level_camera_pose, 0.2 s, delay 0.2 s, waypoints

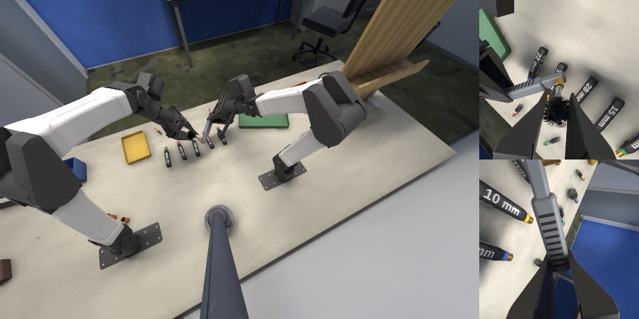R -119 527 463, -77 54 34, -58 -81 -2, 21. L -171 502 363, 47 86 21, -65 49 -58, 27. Camera 626, 0 88 47, 100 0 0
R470632366423554534442419498021 L457625341547586521435549442027

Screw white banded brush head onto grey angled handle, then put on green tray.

R470632366423554534442419497016 L456626341557579524418555515026
